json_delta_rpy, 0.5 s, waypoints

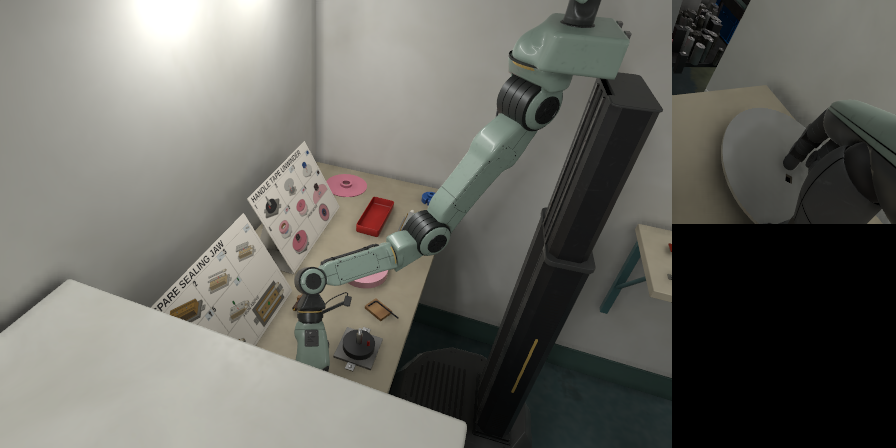R 439 506 31, -4 11 -99, -35 93 11, 41, tips 20 16 149, 19 100 150, 8 52 78, -13 50 70. Camera 220 1140 1052, 22 -76 -61, -95 -30 3

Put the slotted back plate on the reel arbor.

{"arm": {"position": {"x": -7.1, "y": -7.5, "z": 42.0}, "rotation": {"roll": -0.2, "pitch": 0.1, "yaw": -7.4}, "grip": 0.23, "thumb": {"thumb_x": 1.2, "thumb_y": 25.7, "thumb_z": -4.0}, "index": {"index_x": 3.1, "index_y": -29.0, "index_z": -4.0}, "middle": {"middle_x": 0.0, "middle_y": 1.0, "middle_z": -1.6}, "ring": {"ring_x": -0.5, "ring_y": 0.7, "ring_z": -2.1}}}
